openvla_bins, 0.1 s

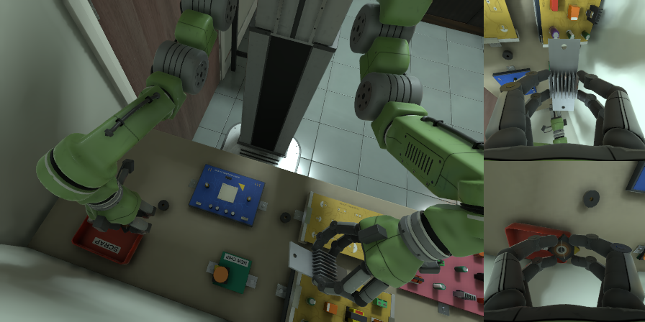R -255 138 565, -10 52 85, 98 17 1, 14, tips 18 -16 130, 18 14 131, -18 18 131, -18 -19 131. L 146 183 425, -54 53 66, -18 69 -70, 38, tips 18 26 146, 18 -28 146, -18 -28 146, -18 26 146. Base. Camera 658, 5 -42 -91

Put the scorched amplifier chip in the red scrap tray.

113 133 125 125 133 136 0 128 128 128 128 128 128 128 128 128 128 128 128 128 128 128 128 128 128 47 128 128 128 128 128 128 128 128 128 128 128 128 128 128 128
